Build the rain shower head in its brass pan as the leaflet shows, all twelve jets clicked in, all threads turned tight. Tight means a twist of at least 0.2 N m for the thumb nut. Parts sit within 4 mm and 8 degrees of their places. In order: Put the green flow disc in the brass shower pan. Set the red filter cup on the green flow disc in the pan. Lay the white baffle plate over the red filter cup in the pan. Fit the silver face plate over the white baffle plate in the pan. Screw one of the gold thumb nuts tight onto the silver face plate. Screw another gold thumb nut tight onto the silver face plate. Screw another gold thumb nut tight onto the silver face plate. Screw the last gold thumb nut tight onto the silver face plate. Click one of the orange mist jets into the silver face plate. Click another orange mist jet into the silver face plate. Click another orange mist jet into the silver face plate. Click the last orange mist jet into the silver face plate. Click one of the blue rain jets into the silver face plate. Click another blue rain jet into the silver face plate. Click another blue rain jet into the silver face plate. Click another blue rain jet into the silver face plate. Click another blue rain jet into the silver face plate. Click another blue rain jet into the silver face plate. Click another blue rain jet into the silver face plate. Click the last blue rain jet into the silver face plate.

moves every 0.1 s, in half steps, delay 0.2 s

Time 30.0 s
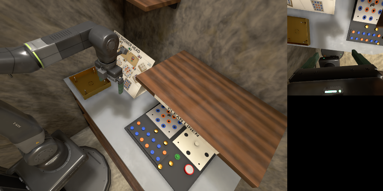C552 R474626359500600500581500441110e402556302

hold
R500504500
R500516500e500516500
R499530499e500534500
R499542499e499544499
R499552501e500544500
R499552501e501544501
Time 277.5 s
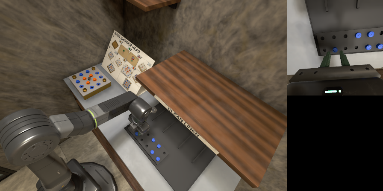C552 R509685329500600500565500424030e440586283

R500522500
R498514499
hold
hold
hold
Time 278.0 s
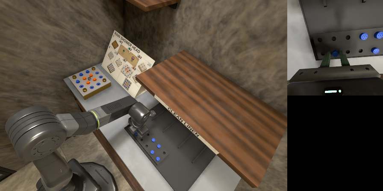C552 R509693329500600500565500424030e443587285

R498498499500500500470
hold
hold
hold
hold
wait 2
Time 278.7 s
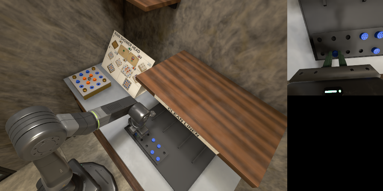C552 R509693329500600500565500424019e443587285

hold
R500482500
R496462505
R479444522
R459436542
R439446566500498500500
R426464584
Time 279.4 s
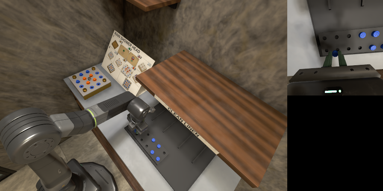C552 R507685332500600500565500424018e440586283

R417482592
R414494595
R414500595
R416500596
R417500598
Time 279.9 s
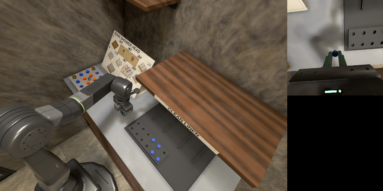C552 R486678355500600499566499425018e433586286

R420502600
R425502604502498501500
R428500607
R432500608
R434500609
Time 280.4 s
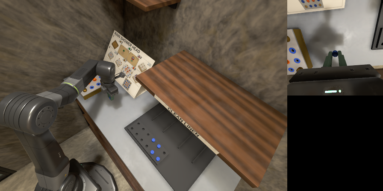C552 R465678382500600499566500425018e430589300

R437500609
R438500610
R441500610
R439500609501498498500
R439500606
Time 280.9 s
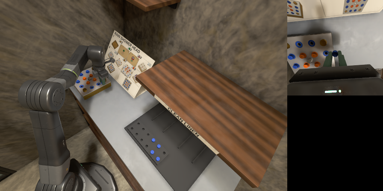C552 R448678412500600499566500425018e426599321

R443500601
R456504580502500501500
R468512557
R484516528
R495520509
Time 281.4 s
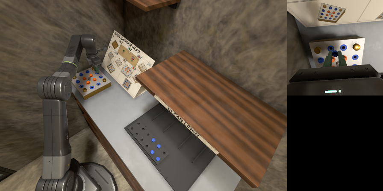C552 R433679438500600499567499426018e420619345

R501512498
hold
hold
hold
hold
R501496496
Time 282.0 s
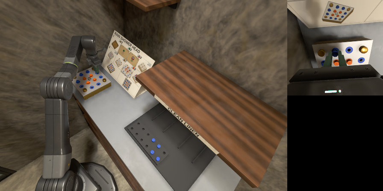C552 R432683440500600500567500426018e419623348

hold
R501496496
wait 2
R503498497
hold
R503500497
R501502498
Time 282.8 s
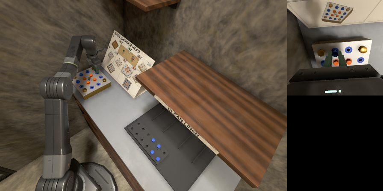C552 R433682440500600500567500426018e419623348

R501508498
R500510497
R500510497
R500508497
hold
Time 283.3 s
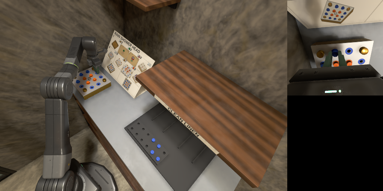C552 R433685440500600500567500426018e419623348

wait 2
R500508497
R500514497
R500520497
R500524497
hold
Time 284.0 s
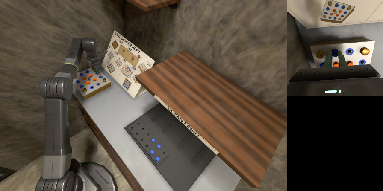C552 R433686440500600500567500426018e419623348

R501520496
R501508496
R501496496
R501494496
R501492496
hold
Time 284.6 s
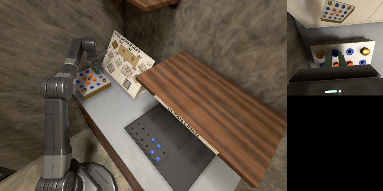C552 R433686440500600500567500426018e419623348

hold
R501492496500500500511
hold
hold
hold
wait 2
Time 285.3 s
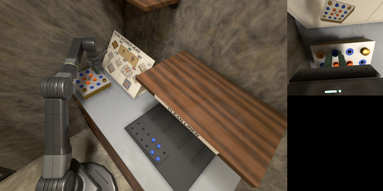C552 R433686440500600500567500426018e419623348

R500502500
hold
hold
hold
R500480497
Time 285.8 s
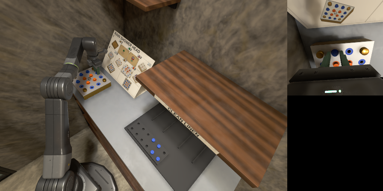C552 R433685440500600500567500426029e419623348

R505464491
R525468461503500497500
R548482428504500495500
R564490402504500495500
R572496393504500495500
R576498389505500494500
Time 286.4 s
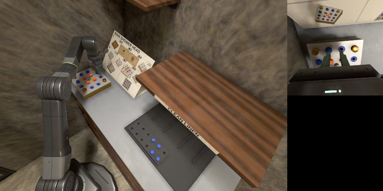C552 R438680433502600501567500426029e421614340

R574498387505500494500
R574498387504500495500
R576498389504502495500
R575498390504502493500
R575498390504500493500
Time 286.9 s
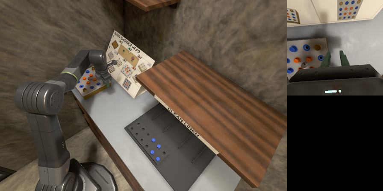C552 R458680404506600506567500426029e428596315

R579498391504500495500
R583498392504502495500
R585498396504502493500
R587498401504500493500
R591498404504500493500
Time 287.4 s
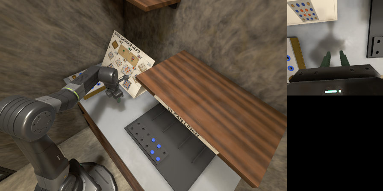C552 R479680375511599510566501425029e431587294

R595498407504500493500
R596498408504502495500
R597498407504502495500
R597498407504500493500
R596500408504500493500
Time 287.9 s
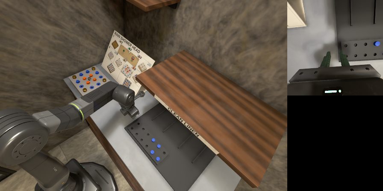C552 R503679349516598515566501425029e433585281

R591506414505502494500
R584514422504502495500
R566516438501500496500
R545516459501500496500
R522508480
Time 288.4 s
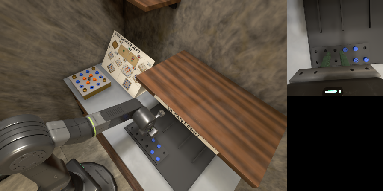C552 R528681326521596519565501424029e440586278

hold
hold
hold
hold
hold
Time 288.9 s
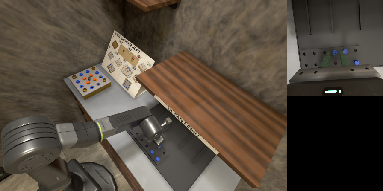C552 R534683320522596520565500424029e443586278

R497500503
hold
hold
hold
R497518500
R494534500
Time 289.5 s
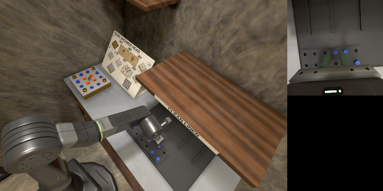C552 R534683320522596519565500424029e443586278

R496538499
R498532499
R498524499
R497514500
hold
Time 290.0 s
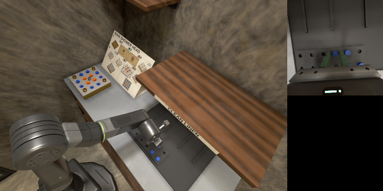C552 R533691320522596519565500424029e446587280

R498500499
R498500499500500500470
hold
hold
hold
hold
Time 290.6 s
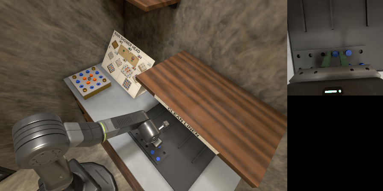C552 R533693320522596519565500424019e447587281

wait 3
R500480500
R496460502
R478440513
R456432531
R429446550
R409468564
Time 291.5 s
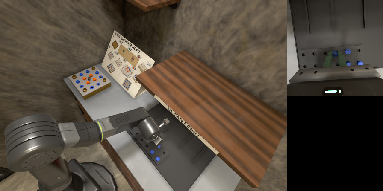C552 R532686322522596519565500424018e443586279

R398486571
R397496572
R397500572502498501500
R395500574
R395500574
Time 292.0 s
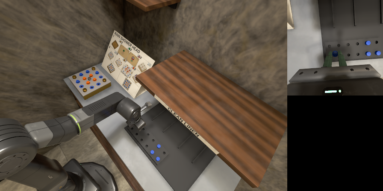C552 R508677338523595519565499424018e430584274

R397502572
R398502574
R397500575
R397500575
R395500574
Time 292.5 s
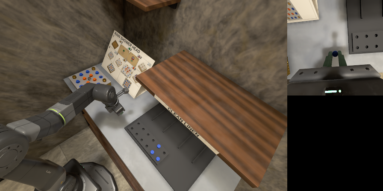C552 R481677358523595519566500425018e425584274

R395502574502498501500
R397500575
R398500574
R398500574499498502500
R398502574
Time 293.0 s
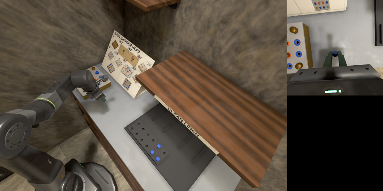C552 R453677378523595520566500425018e422585283

R398502574
R400500572
R405500569
R424506553
R445514537
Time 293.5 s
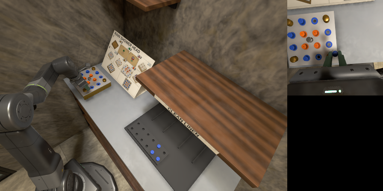C552 R426677397522596519567499425018e414589300

R473518519
R493520505
R501514498
hold
hold
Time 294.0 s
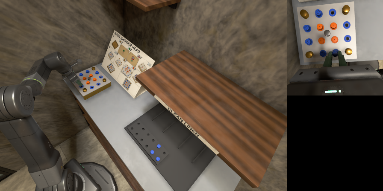C552 R413681406522596519567500426018e409594309

hold
hold
R503498497
R504498495
hold
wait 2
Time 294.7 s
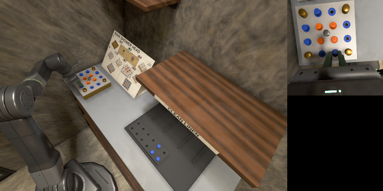C552 R414682406522596519567500426018e409594309

R501500498
R501502498
R501506498
R501510498
R500512497
R500510497
hold
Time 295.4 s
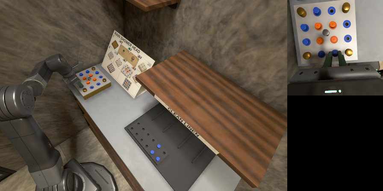C552 R414684406522596519567500426018e409594310

R501500498
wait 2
R501508498
R501514498
R501520498
R501524498
hold
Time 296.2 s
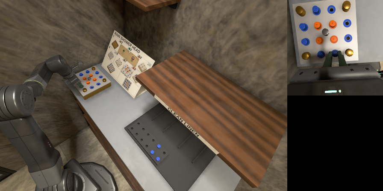C552 R414685406522595520567500426018e409594310

hold
R503508497
R503496497
R503494497
hold
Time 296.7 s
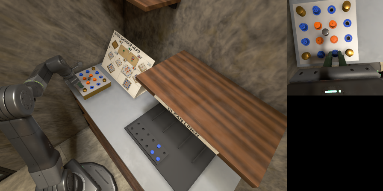C552 R414685406522595520567500426018e409594310

hold
R501492498501500498511
hold
hold
hold
R501494496500500500500
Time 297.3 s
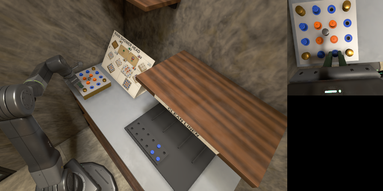C552 R414685406522596520567500426018e409594310

hold
hold
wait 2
R501486498
R505474494
R533474470499500502500
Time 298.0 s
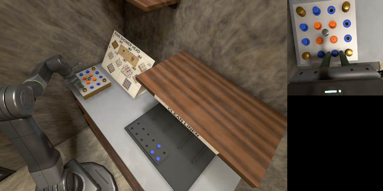C552 R414685406522596520567500426029e409594309

R563486444497500503500
R586492423497500503500
R595498416496500505500
R599498414496500505500
R599500411496502505500
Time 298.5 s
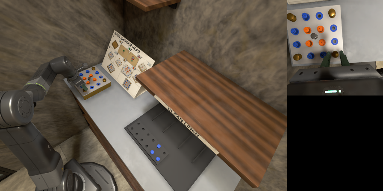C552 R425680396520596519567500426029e415589300

R599500411
R599500411496500502500
R601498412495500503500
R601498412495502503500
R601500412495502503500
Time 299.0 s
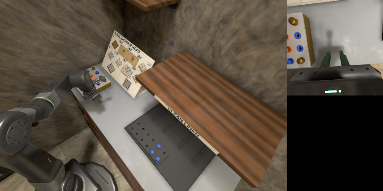C552 R452680373517597516567501425029e422585282

R599500414
R599500414496500502500
R601498412495500503500
R601500412495502503500
R599500414495502503500
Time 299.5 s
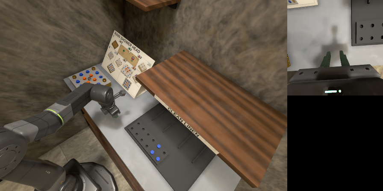C552 R476680352514598513566501425029e425583272

R601500415495500503500
R602500414496500502500
R602500414496500502500
R599500414495502503500
R597506417495502503500
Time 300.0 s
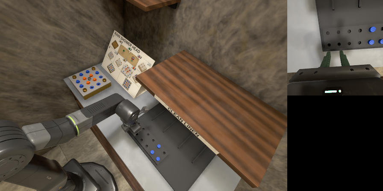C552 R505680326509599509566501425029e430584273

R590510424496500502500
R568514442496500502500
R545516462
R523510483
R508502494
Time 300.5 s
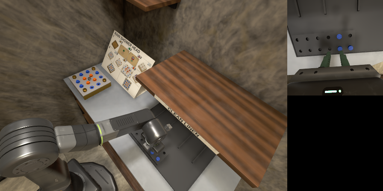C552 R528682306506600506565501424029e444586277

hold
hold
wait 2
R496500502
hold
R497498503
